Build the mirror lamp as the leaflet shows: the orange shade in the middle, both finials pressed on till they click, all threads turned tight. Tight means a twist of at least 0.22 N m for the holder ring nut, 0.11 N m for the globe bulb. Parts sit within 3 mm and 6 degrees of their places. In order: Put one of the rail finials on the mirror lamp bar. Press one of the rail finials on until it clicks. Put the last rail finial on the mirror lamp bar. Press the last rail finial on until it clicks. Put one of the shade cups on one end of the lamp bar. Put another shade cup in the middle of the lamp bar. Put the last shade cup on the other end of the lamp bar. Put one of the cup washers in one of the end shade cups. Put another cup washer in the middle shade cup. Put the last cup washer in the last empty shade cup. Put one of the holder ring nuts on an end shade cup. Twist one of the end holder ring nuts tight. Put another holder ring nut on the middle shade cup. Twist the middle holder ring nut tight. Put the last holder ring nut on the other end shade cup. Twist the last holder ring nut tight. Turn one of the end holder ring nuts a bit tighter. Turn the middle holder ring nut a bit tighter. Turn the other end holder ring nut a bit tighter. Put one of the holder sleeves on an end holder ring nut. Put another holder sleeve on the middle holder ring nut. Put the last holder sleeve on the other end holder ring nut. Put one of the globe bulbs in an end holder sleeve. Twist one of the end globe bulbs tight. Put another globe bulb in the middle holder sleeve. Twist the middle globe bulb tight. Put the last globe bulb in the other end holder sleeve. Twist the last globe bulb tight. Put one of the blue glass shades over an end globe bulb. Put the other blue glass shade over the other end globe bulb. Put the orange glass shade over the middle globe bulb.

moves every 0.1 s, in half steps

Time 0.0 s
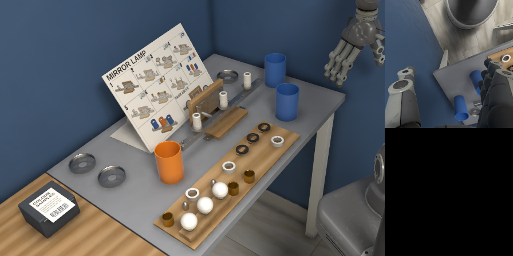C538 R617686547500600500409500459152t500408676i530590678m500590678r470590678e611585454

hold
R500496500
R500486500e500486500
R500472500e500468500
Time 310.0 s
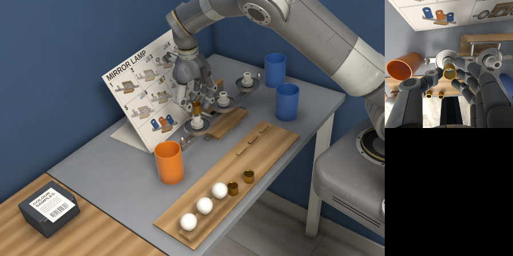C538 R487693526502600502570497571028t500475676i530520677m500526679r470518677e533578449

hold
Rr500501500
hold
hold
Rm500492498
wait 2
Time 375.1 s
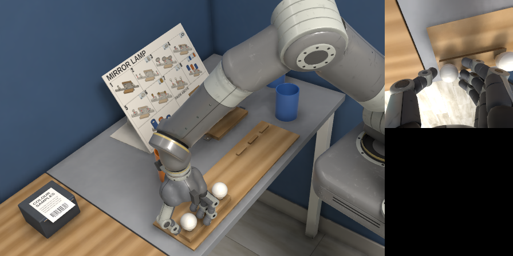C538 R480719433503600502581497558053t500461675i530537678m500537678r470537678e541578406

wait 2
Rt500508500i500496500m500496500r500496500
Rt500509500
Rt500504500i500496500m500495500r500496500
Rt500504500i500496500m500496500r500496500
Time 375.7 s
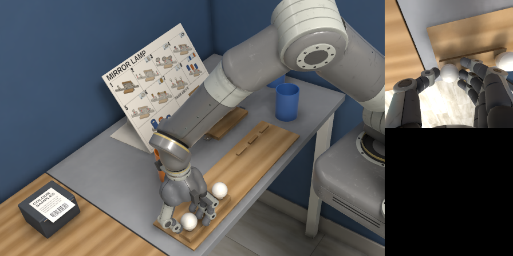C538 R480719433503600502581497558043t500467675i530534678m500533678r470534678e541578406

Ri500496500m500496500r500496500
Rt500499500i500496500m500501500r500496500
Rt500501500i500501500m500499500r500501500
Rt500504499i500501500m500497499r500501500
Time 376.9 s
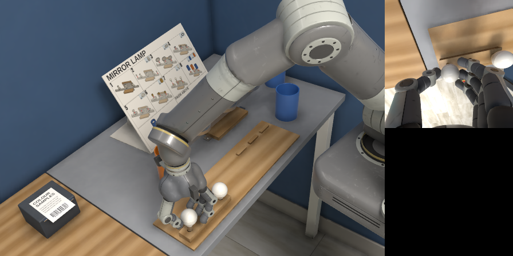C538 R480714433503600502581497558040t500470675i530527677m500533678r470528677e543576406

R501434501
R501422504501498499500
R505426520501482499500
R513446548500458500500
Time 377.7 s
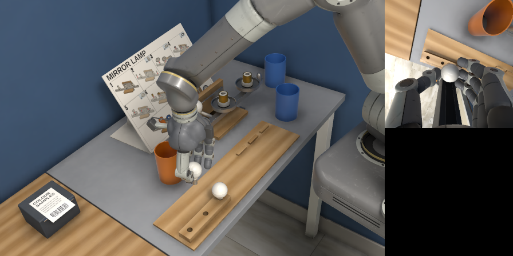C538 R486693454501600503534497594040t500470675i530527677m500533679r470527677e556561424

R523482597500420500500
R525482595500422500500
R525484592501422499500
R522484590501424499500
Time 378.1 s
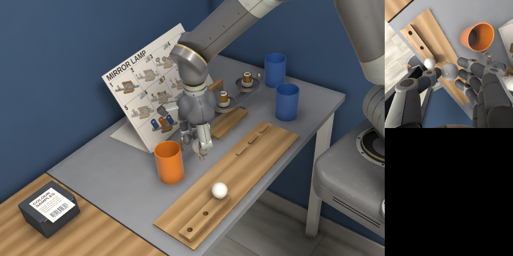C538 R491689477499600503466496594039t500471675i530527677m500532679r470527677e560558437

R522484590500426500500
R522484587500428500500
R522484587501428499500i500499500m500492498r500499500
R521484585501428499500
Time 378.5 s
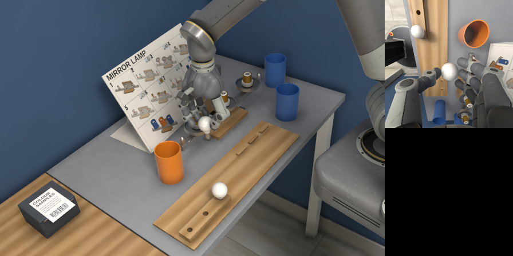C538 R496685495497600503426496567039t500471675i530527677m500532679r470527677e563558447

R522486584500428500500e502504537
R521484585500430500500e499506537
R521484585500430500500e499508542
R521484585500428500500
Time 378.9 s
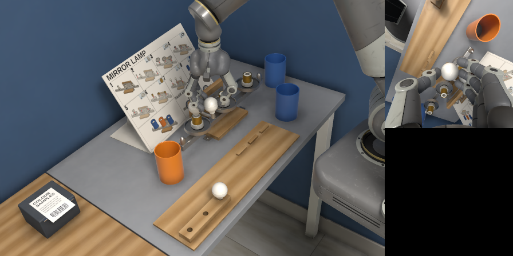C538 R501682516497600500401497511038t500471675i530526677m500532678r470526677e563559456

R522486587500426500500t500504499
R522484590500426500500i500501500
R522484590501426501500m500493498r500501500
R522484590501424501500t500503500
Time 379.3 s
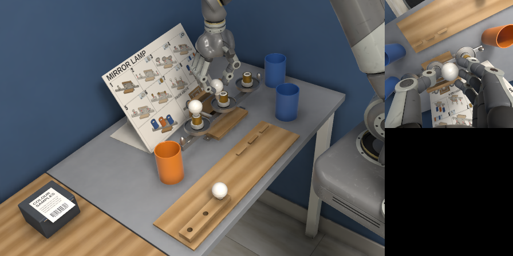C538 R506678536497600498411496455038t500470675i530527677m500532678r470527677e563562468

R522484587501426499500
R521488582501430499500t500504499
R516504565500444500500t500505499
R510522543500464500500m500494499
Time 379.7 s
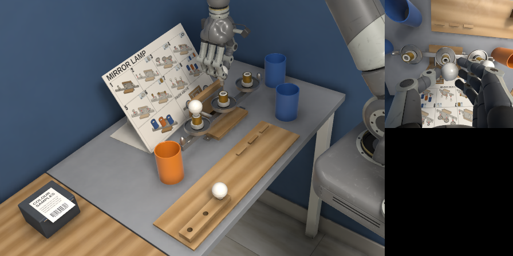C538 R510677552498600497441496419039t500470676i530527677m500532678r470527677e563567480

R505536520501482501500
R501540504
R500530497t500504499
R499518499t500503499
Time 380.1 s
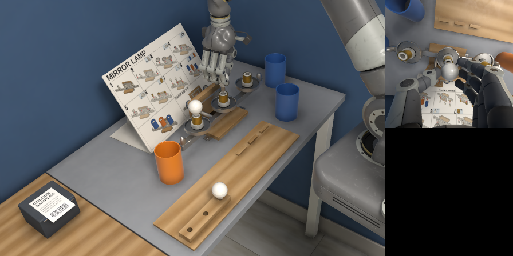C538 R510685553498600497445496416039t500470676i530527677m500532678r470527677e562570484

R500506500
hold
hold
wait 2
R499500499
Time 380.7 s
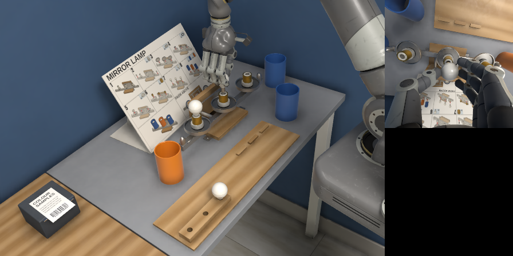C538 R510685554498600497445496416039t500470676i530527677m500532678r470527677e562570484

R499502496
R499506496e492502497
R499510499
R500512500
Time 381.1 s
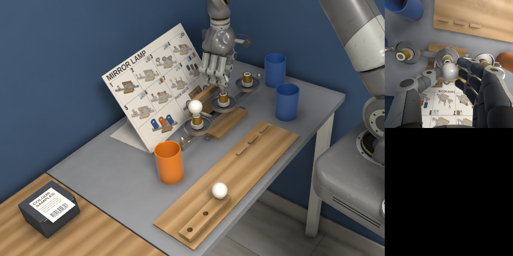C538 R510687553498600497445496416039t500470676i530527677m500532678r470527677e561570484

R503514503
R504514504
R503514503
R501514501
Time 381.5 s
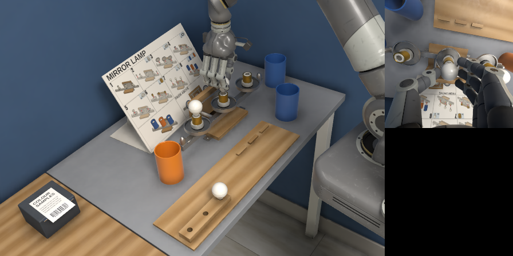C538 R510689554498600497445496416039t500469676i530527677m500531678r470527677e560571485

R500514497499500499500t500505499
Rt500506499i500499500r500499500
R499508499t500507499m500493499
hold
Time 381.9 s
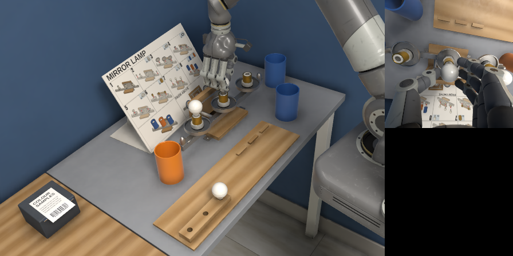C538 R511691554498600497445496416039t500470676i530527677m500532678r470527677e560572485

hold
R499506499500510500500t500509498i500498500m500492499r500498500
R500506497500528500500
R500506497500562500500m500491498
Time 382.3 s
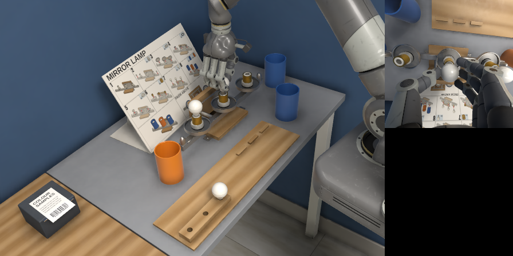C538 R511691554498600497437497422039t500470676i530525677m500532678r470525677e559572485

R497506497500592500500
R497506497500604500500
R497506497500608500500e469504474
R496506498500608500500
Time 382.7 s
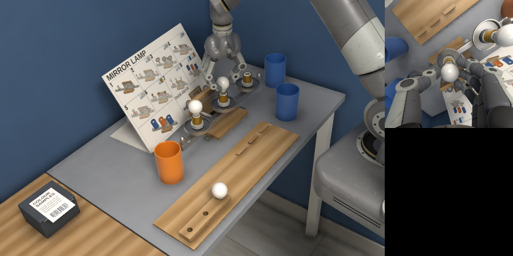C538 R511691554497600499403497477039t500470676i530524677m500532678r470525677e555571480

R496506498500608500500
R497506500499608501500
R496506501500608500500e462514472
R496506501500608500500
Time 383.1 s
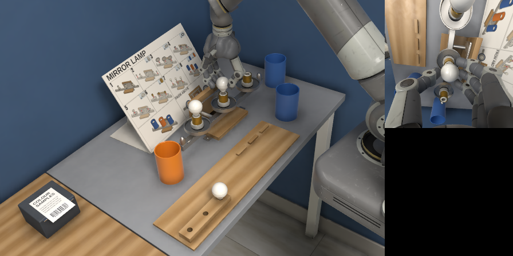C538 R511691553497600502423497564039t500470676i530524677m500532678r470525677e548573474

R497506503500608500500
R497506503500608500500e455522471
R498506504501608499500
R498506504501608499500
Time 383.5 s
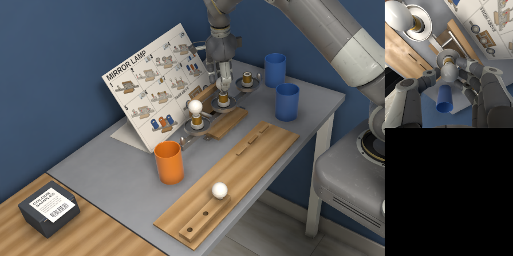C538 R510691553499600503485497599039t500470676i530524677m500532678r470525677e539577468

R498506504500608500500
R501506504500608500500
R501506504501608499500e452544476
R501506504501608499500
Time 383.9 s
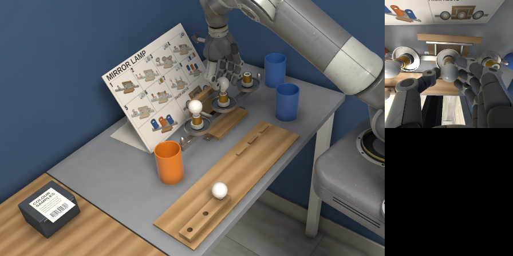C538 R510691553502600502563497578039t500470676i530524677m500532678r470525677e530585463

R503506503501608499500
R504506504500608500500
R504506504500608500500e459556489
R504508502499608499500
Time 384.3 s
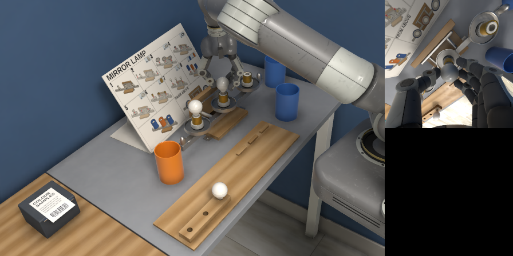C538 R510691553503600500600497506039t500470676i530524677m500532678r470525677e522595459

R504506502499608499500
R504506502500608500500
R504506499501600499500
R504506499499562499500
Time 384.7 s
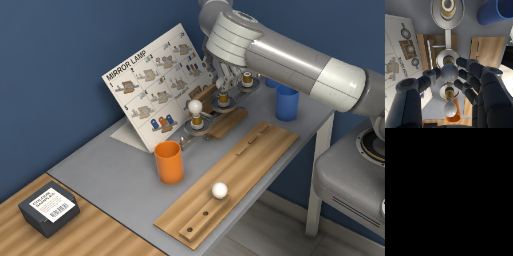C538 R510691554502600498572497431039t500470676i530524677m500532678r470525677e515606458

R503506500499522499500
hold
R503506497
R500500500500500500500
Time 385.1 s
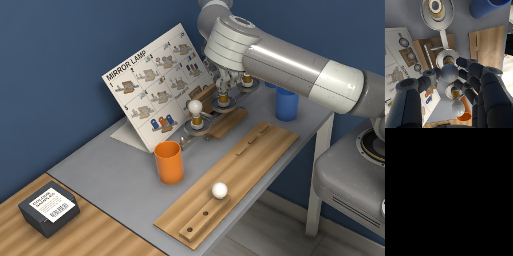C538 R510691554502600498558497419039t500470676i530524677m500532678r470525677e515608458

hold
hold
hold
R500500500
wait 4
R503504497500498500500t500504499m500496499
R504506496500494500500t500499500m500501500
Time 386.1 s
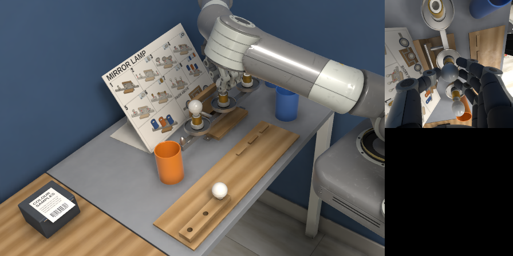C538 R510691554502600498559497419039t500470676i530524677m500532678r470525677e515607458

R503506497499482499500t500498500i500502500m500502500r500502500
R503506497499466499500t500498500i500504500m500503500r500504500
R500502497500436500500t500498500i500505500m500505500r500505500
R500500497500406500500t500495499i500508500m500505500r500508500
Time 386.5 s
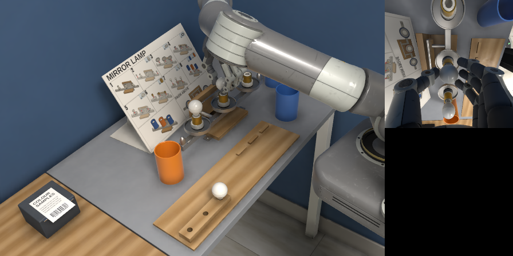C538 R510692553503600498580496440046t500466676i530528677m500535678r470528677e517603458

R501498499500394500500t500495500i500507501m500502500r500507501
R501498501500394500500m500499500
R500498500500394500500t500499500i500503501m500498500e531456509
R499500499500396500500r500502500
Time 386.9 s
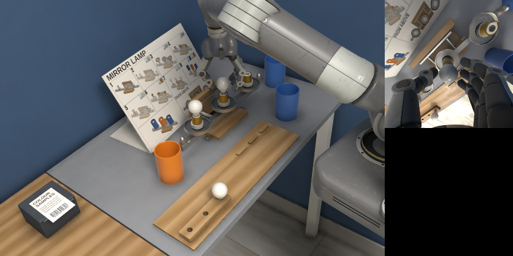C538 R510692553504600501598496518052t500462676i530534678m500537678r470534678e524592460

R499500499500396500500r500501500
R500498500500394500500
R503498500500396500500
R501500499500396500500
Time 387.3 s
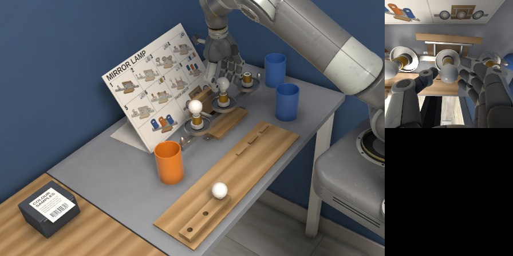C538 R510692553502600503554496584051t500462676i530535678m500536678r470535678e533583464

R500500500500394500500e538468522
R501498501500394500500
R500500500499396501500
R500500500499396501500
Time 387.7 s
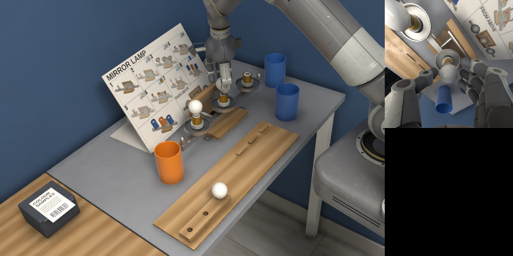C538 R510692553499600503475496597051t500462676i530535678m500536678r470535678e542576470

R501500501500396500500
R500500500500396500500e532488525
R500498500500396500500
R500500500500394500500
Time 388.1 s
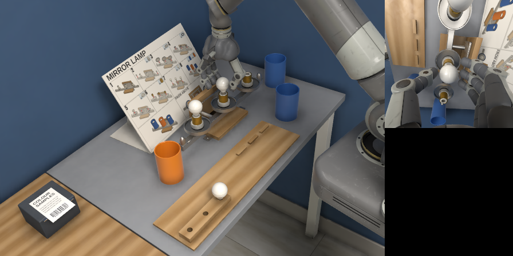C538 R510692553497600502413497548051t500462676i530535678m500536678r470535678e550573476

R501500501500394500500
R501500501500396500500
R500498500500396500500e521500522
R500498500500394500500
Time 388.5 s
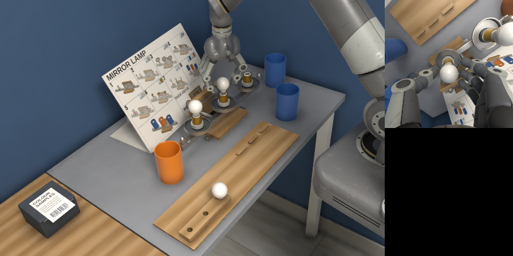C538 R510692553497600499405496469051t500462676i530535678m500536678r470535678e556572481

R500500500500394500500
R501500501500402500500
R500500500499442499500
R499500499500482500500
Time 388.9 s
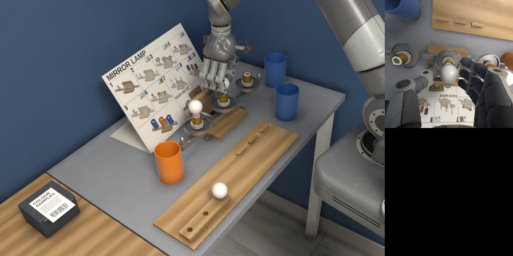C538 R511692553498600497443497418051t500462676i530535678m500536678r470535678e560572486

hold
hold
R501500501500502500500t500504500i500495500m500496500r500496500
R500500500500504500500t500511500m500489500r500489500
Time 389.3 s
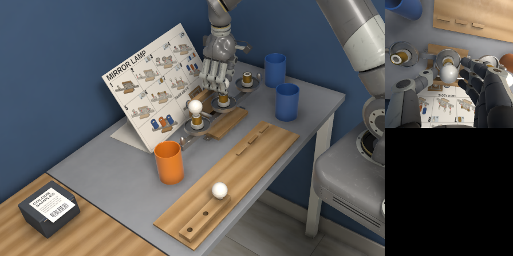C538 R510692553498600497445497416049t500463676i530534678m500535678r470535678e560572486

R500500500500508500500i500494500r500495500
R500500500500512500500t500501500i500494500m500495500r500495500
R500500500500520500500i500495500m500500499r500496500
R500500500500536500500t500505499i500499500m500496499r500498500
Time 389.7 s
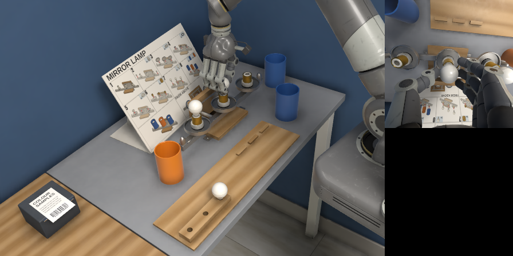C538 R510692553498600497437497422042t500466676i530527678m500531679r470527678e560572485

R500500500500566500500t500510498i500499499m500495499r500498499
R500500500500592500500t500513497i500498499m500492499r500497499e476500478
R499500499500602500500m500492498r500497499
R499500499500604500500i500498499m500490498r500497499
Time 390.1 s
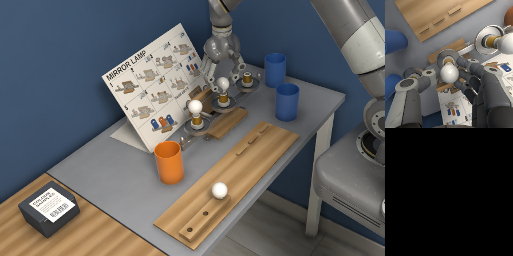C538 R511692553497600499403497475039t500469676i530525677m500532679r470524677e556572481

R499500499500604500500
R499500499500604500500e469506471
R497500500500606500500
R497500500500606500500
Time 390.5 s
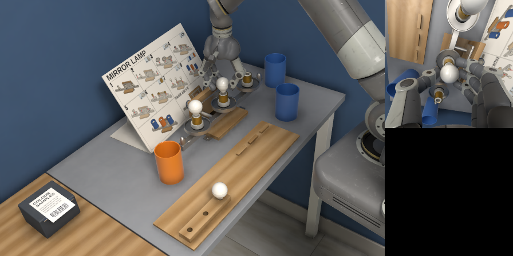C538 R511692553497600501415497553039t500469676i530524677m500532679r470522677e549573475

R499500501500604500500
R499500501500604500500e460518469
R499500501500604500500
R499500501501604499500
